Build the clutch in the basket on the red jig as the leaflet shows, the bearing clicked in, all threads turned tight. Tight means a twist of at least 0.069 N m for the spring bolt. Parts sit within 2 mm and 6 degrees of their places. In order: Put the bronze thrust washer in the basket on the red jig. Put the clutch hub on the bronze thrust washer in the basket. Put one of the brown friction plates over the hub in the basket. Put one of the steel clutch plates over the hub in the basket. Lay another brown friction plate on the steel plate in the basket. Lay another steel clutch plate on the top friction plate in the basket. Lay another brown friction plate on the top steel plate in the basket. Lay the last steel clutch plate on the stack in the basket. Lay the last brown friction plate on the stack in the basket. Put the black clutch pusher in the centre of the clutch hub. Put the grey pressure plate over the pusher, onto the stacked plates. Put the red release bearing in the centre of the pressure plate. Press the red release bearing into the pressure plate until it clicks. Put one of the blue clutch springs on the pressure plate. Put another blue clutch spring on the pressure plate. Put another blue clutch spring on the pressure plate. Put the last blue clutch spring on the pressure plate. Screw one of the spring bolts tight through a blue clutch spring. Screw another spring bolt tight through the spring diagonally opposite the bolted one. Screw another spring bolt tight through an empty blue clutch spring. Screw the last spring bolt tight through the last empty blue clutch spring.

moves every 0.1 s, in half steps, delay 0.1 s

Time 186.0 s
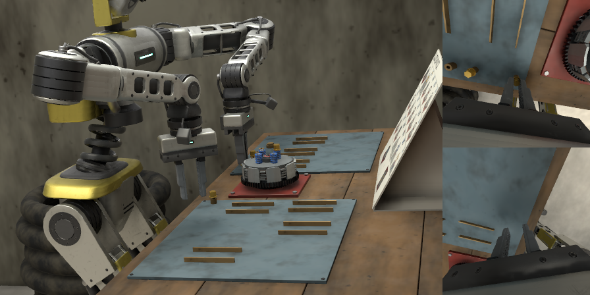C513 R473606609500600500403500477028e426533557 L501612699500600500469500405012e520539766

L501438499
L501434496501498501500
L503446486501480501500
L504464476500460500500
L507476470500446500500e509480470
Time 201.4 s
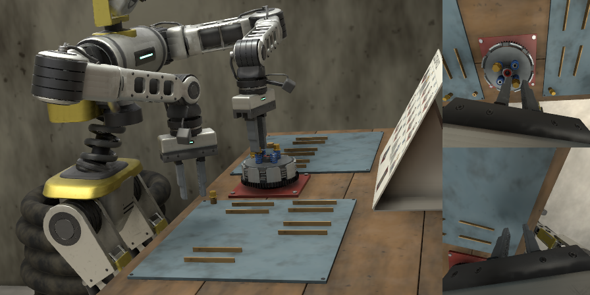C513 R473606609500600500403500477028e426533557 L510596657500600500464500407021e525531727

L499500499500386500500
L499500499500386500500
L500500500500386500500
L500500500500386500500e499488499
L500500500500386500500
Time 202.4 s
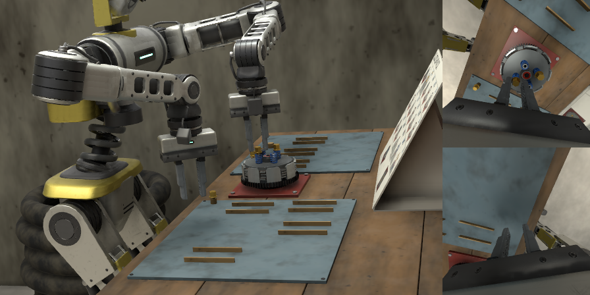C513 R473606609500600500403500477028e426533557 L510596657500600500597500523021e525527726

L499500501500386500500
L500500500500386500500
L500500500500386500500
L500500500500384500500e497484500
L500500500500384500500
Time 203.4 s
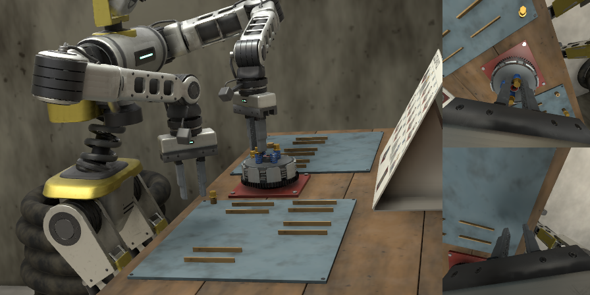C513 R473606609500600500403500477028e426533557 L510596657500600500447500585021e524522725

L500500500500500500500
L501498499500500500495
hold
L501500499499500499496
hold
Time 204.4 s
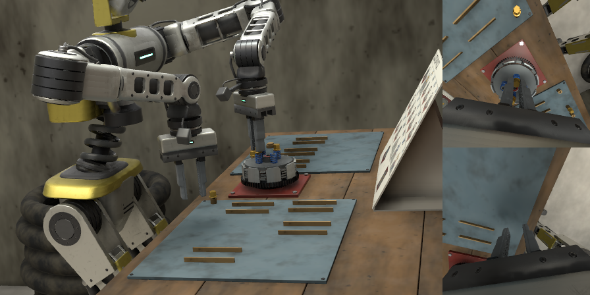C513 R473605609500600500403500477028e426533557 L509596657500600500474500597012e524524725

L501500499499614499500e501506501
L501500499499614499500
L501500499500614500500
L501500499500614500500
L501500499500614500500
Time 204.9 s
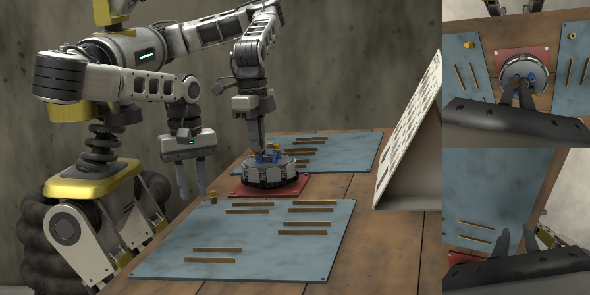C513 R473605609500600500403500477028e426533557 L509596657500600500574500568012e525526726

L501500499500616500500
L501500499499616499500
L501500499499614499500
L501500499500614500500e500502500
L501498499500614500500
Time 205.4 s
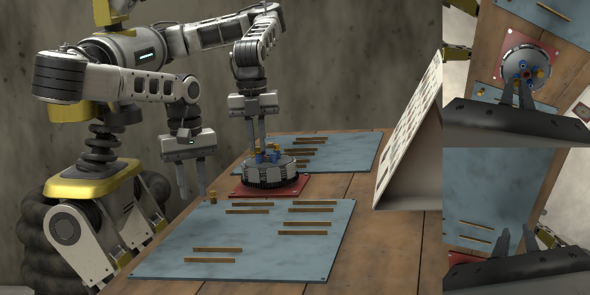C513 R473606609500600500403500477028e426533557 L509596657500600500594500466012e525529726

L501500499500614500500
L501500499500614500500
L501500499500614500500
L501500499500614500500
L501500499500614500500
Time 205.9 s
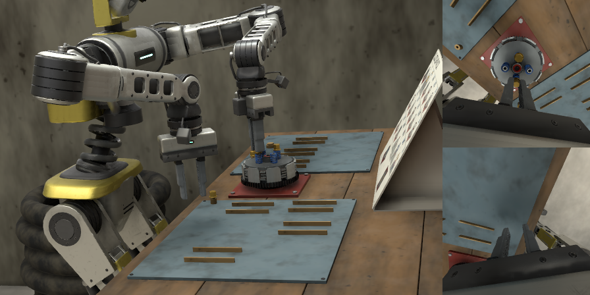C513 R473605609500600500403500477028e426533557 L509596657500600500513500401012e525531727

L501500499499614499500e500500500
L503500497499614499500
L503500497500616500500
L503500497500616500500
L501500499499614499500
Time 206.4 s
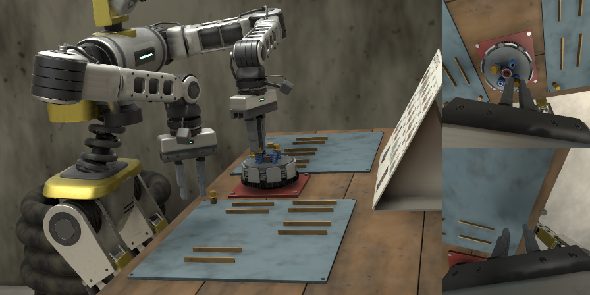C513 R473605609500600500403500477028e426533557 L509596657500600500418500443012e526533727

L501500499499600499500
L503498497500556500500
L503498497500516500500
hold
L501500499499500499500
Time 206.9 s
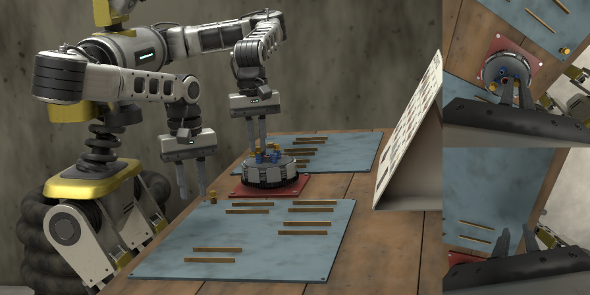C513 R473605609500600500403500477028e426533557 L509596657499600500400499497012e526534727

hold
L501500499499500499510
L501500499499498499509
hold
L500500500500500500500
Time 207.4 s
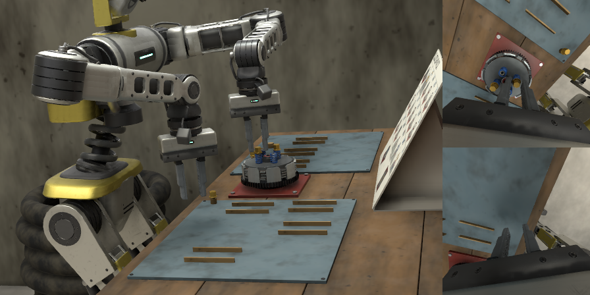C513 R473606609500600500403500477028e426533557 L510596657500600500400500497021e526533727

L500500500500486500500
L500500500500442500500
L500500500500402500500e499490496
L500500500500388500500
L500500500500386500500
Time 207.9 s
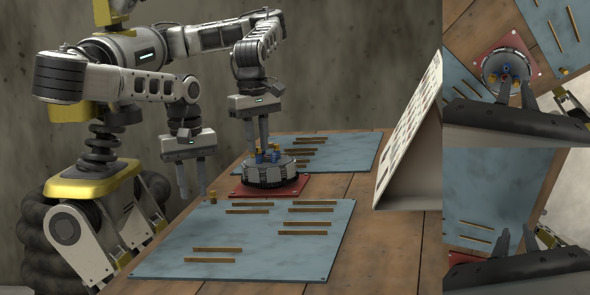C513 R473605609500600500403500477028e426533557 L510596657500600500421500439021e526532727

L500500500500386500500
L500500500500386500500
L500500500499386501500e499490499
L500500500499386501500
L500500500500386500500
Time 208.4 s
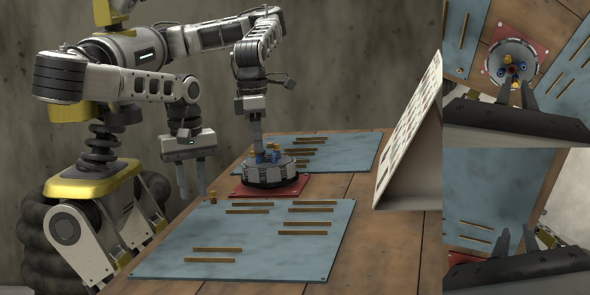C513 R473606609500600500403500477028e426533557 L510596657500600500517500401021e525530727

L500500500500386500500
L500500500500386500500
L499500501500386500500
L500500500500386500500e499490499
L499500499500386500500
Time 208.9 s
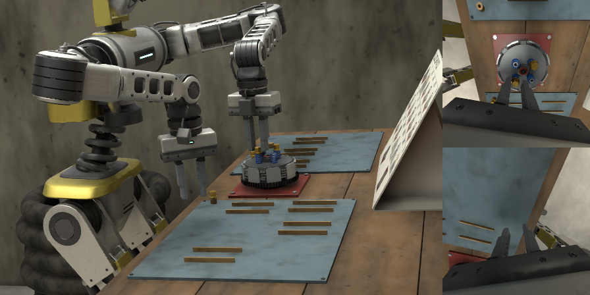C513 R473605609500600500403500477028e426533557 L510596657500600500595500469021e525529726

L499500499500386500500
L500500500500386500500
L501500501500384500500e497486497
L500500500500384500500
L499498499500386500500
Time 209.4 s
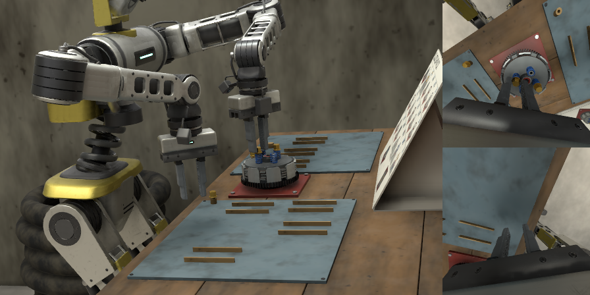C513 R473606609500600500403500477028e426533557 L510596657500600500571500571021e525526726

L500500500500386500500
L501500501500386500500
L500500500500386500500
L500500500500386500500
L500500500500400500500e496484496
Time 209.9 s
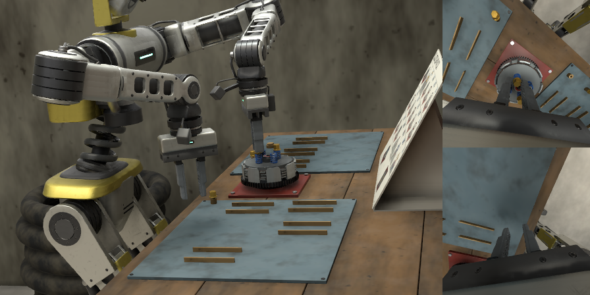C513 R473605609500600500403500477028e426533557 L510596657500600500470500595021e524524725

L500500500500444500500
L500500500500484500493
hold
L500500500500500500494
hold
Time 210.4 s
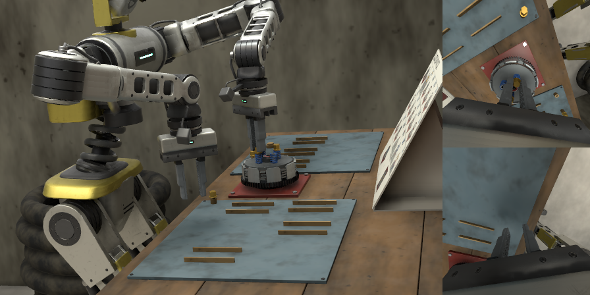C513 R473605609500600500403500477028e426533557 L509596657500600500447500585012e524522725

hold
hold
L501500499500514500496
L501500499500558500500
L501500499500598500500
L501500499500612500500
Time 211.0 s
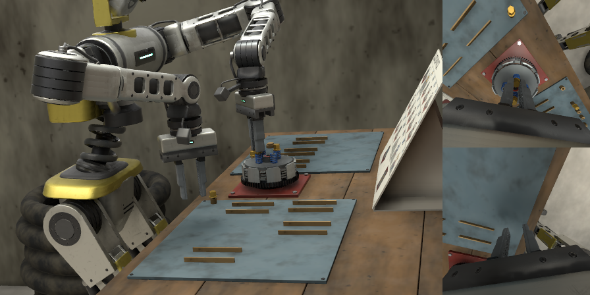C513 R473605609500600500403500477028e426533557 L509596657500600500485500599012e524524725

L501500499499614499500
L501500499499614499500
L501500499500614500500
L501500499500614500500
L501500499500614500500e501506501
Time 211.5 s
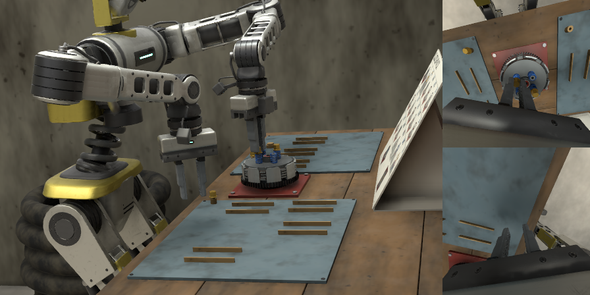C513 R473605609500600500403500477028e426533557 L509596657500600500581500559012e525527726

L501500499500614500500
L501500499500614500500
L501500499500616500500
L501500499500616500500
L501500499500614500500e500500500
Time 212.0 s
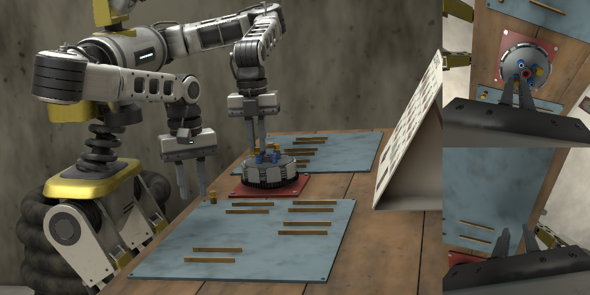C513 R473605609500600500403500477028e426533557 L509596657500600501590500455012e525530726

L501500499500614500500
L501500499500614500500
L501500499500614500500
L501500499500614500500
L501500499500614500500
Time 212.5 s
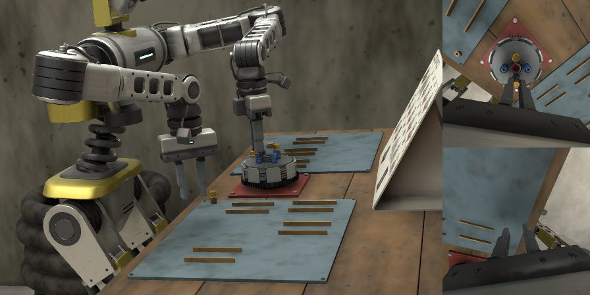C513 R473605609500600500403500477028e426533557 L509596657500600501502501400012e525531726

L501500499500614500500
L501500499500616500500
L501500499500616500500e500500500
L501500499500614500500
L501500499500614500500
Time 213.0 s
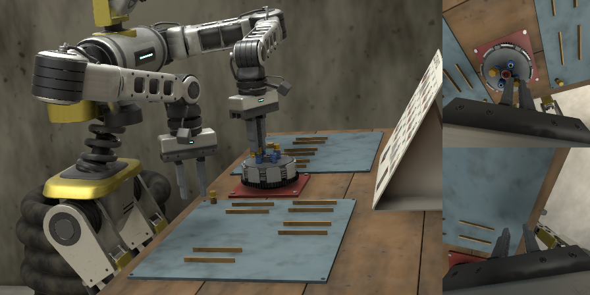C513 R473606609500600500403500477028e426533557 L509596657500600500412500452012e526532727

L501500499500600500500
L501500499499556499500
hold
L501500499500502500500
hold
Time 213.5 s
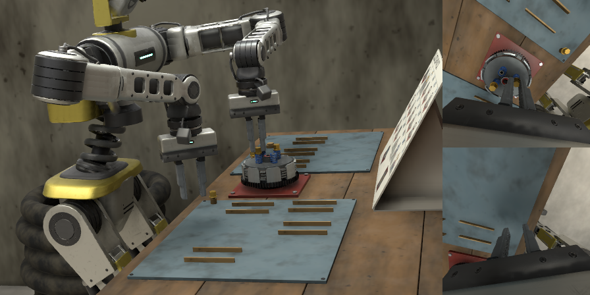C513 R473605609500600500403500477028e426533557 L509596657500600500400500497012e526533727

hold
L501500499499498499510
L501500499499498499509
L501500499500500500500
hold
L500500500500484500500
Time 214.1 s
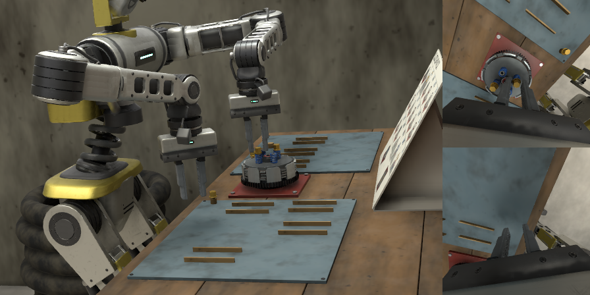C513 R473606609500600500403500477028e426533557 L510596657500600500400500497021e526533727

L500500500500442500500
L500500500500404500500
L500500500500388500500e499490496
L500500500500386500500
L500500500500386500500
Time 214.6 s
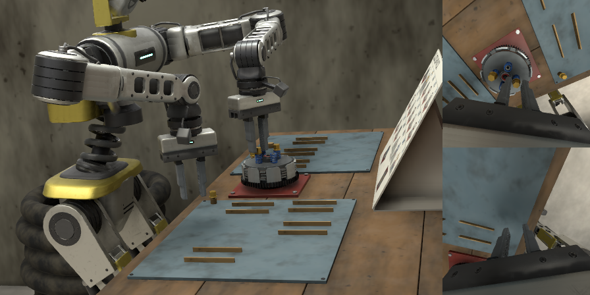C513 R473605609500600500403500477028e426533557 L510596657500600500428500431021e526532727

L500500500500386500500
L500500500500386500500
L500500500500386500500e499490499
L499500499500384500500
L500500500500384500500
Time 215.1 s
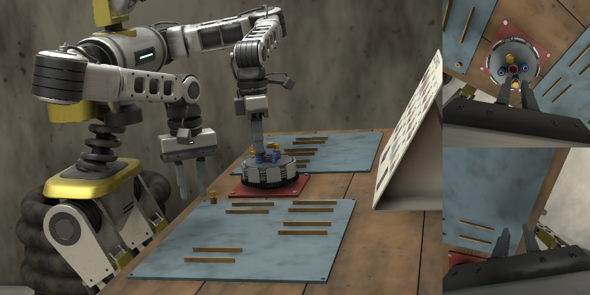C513 R473606609500600500403500477028e426533557 L510596657500600500528500404021e525530726

L500500500500386500500
L500500500500386500500
L500500500500386500500
L500500500500386500500e499486501
L499500501499386499500
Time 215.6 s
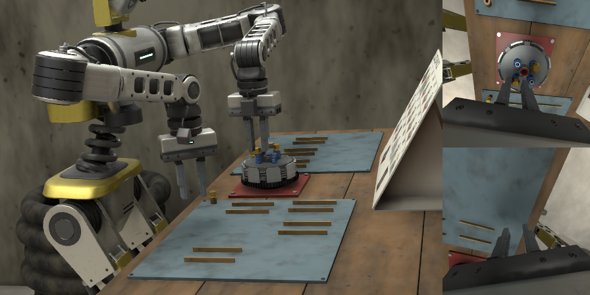C513 R473605609500600500403500477028e426533557 L510596657500600500598500481021e525528726

L499500501500386500500
L500500500500386500500
L501500499500386500500
L500500500500386500500
L500500500500386500500
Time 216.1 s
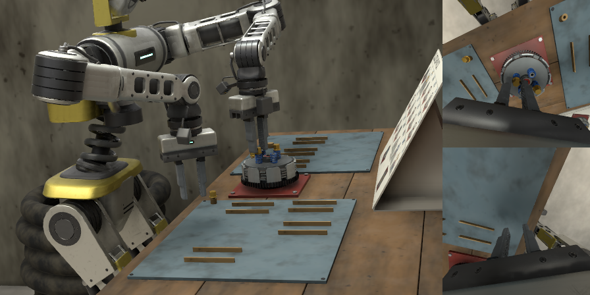C513 R473606609500600500403500477028e426533557 L510596657500600500563500578021e525526726

L500500500500386500500e496482496
L500500500500386500500
L500498500500386500500
L500500500500400500500
L500500500500444500500
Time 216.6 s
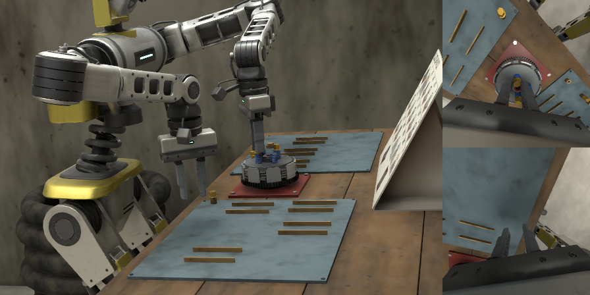C513 R473605609500600500403500477028e426533557 L510596657500600500461500592021e524523725

L500500500500482500493
hold
L501500499500500500495
hold
L501500499500500500496
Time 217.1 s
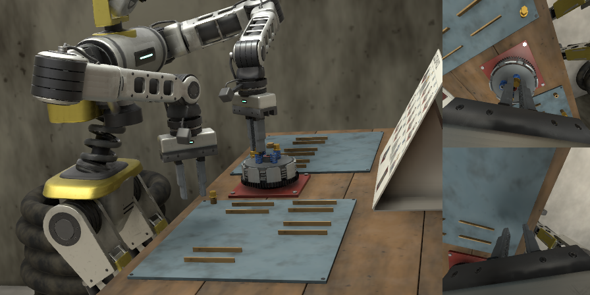C513 R473605609500600500403500477028e426533557 L509596657500600500447500585012e524522725

hold
L501500499500516500496
L501500499500560500500
L501500499500598500500
L501500499500610500500
L501500499500614500500
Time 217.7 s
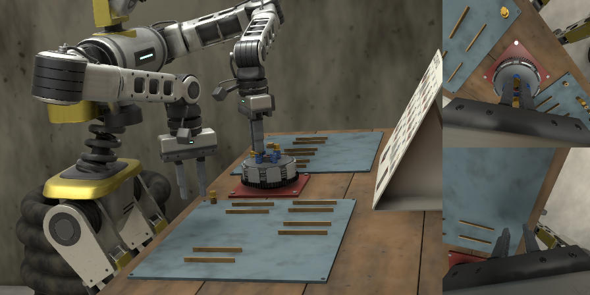C513 R473605609500600500403500477028e426533557 L509596657500600500496500600012e524525725

L501500499500614500500
L501500499500614500500e501506501
L501500499499614499500
L501500499499614499500
L501500499500614500500
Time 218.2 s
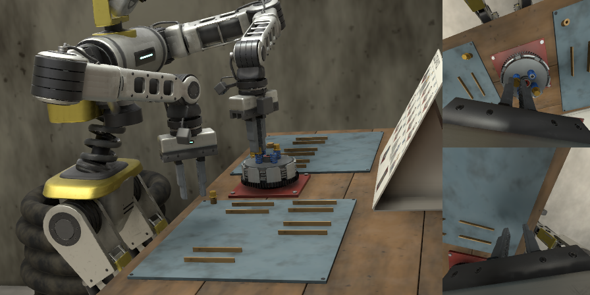C513 R473605609500600500403500477028e426533557 L509596657500600500586500550012e525528726

L501500499500616500500
L501500499500616500500
L501500499500614500500
L501500499500614500500e500502497
L501500499500614500500
